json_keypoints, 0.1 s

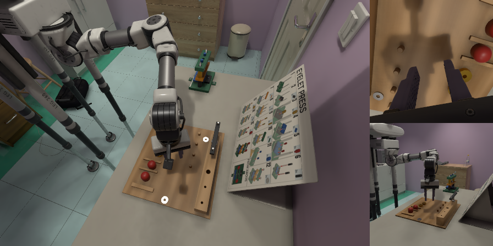R 724 -256 89, 0 0 -100, -88 -48 0, 36. Base. Camera 851 -489 639, -19 56 -81, 97 26 -5
{"arm": {"points": [724.3, -256.4, 209.1, 748.2, -243.0, 89.0, 699.3, -269.7, 89.2]}, "base": [0.0, 0.0, 0.000]}

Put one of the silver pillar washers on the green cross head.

{"arm": {"points": [723.1, -319.6, 193.0, 747.7, -306.6, 73.0, 698.8, -333.5, 73.0]}}
